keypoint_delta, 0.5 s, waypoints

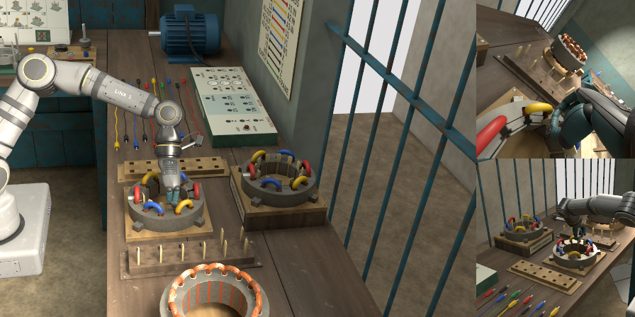R -100 769 999, 1 100 0, 9 0 -100, 0, tips 15 34 88, 17 42 89, 5 38 53. Base. Camera 1637, 4 53 85, 100 -7 0

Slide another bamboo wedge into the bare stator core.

R507472496494499506501500496t500492503i498510503m500500507 B500500500
